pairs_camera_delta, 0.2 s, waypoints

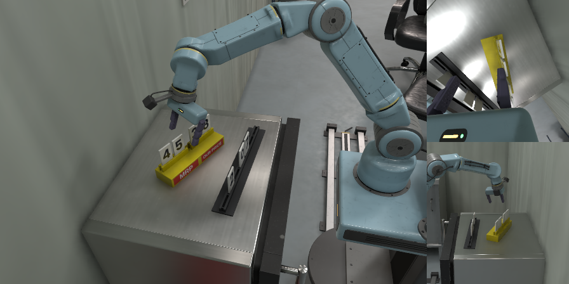R -104 -43 892, -26 79 55, -74 -53 41, 72. Camera 717, -6 -76 -65

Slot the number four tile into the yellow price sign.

position x=+23 y=-5 z=-3 rotation rx=+3.4 ry=-2.7 rz=+4.1
